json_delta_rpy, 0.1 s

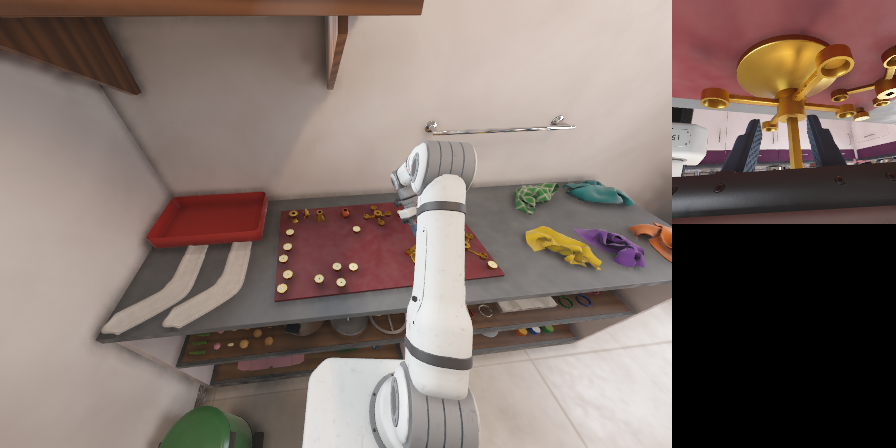R 548 -153 98, -59 -40 -71, 55 -83 1, 45. Base. Camera 5 152 691, 71 2 -70, 3 -100 0

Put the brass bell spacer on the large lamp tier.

{"arm": {"position": {"x": 7.7, "y": 17.2, "z": 4.3}, "rotation": {"roll": -0.3, "pitch": 0.0, "yaw": -4.1}, "grip": 0.37}}
